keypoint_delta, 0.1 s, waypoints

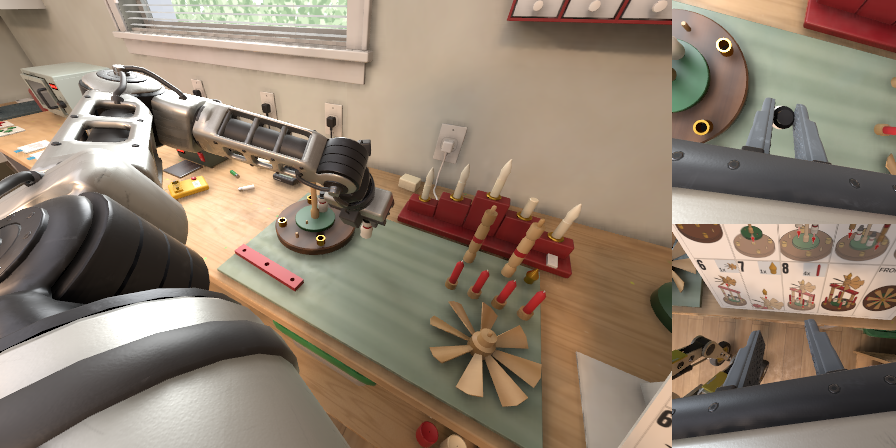R 467 232 -120, 12 87 49, 97 0 -24, 44. L 68 344 416, 28 84 47, 86 -1 -51, 20. Base. Head 49 41. Camera 1327, 0 65 76, 100 0 0

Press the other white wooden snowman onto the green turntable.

R500500500 L469498509483500511519499490 B500500500 E499500
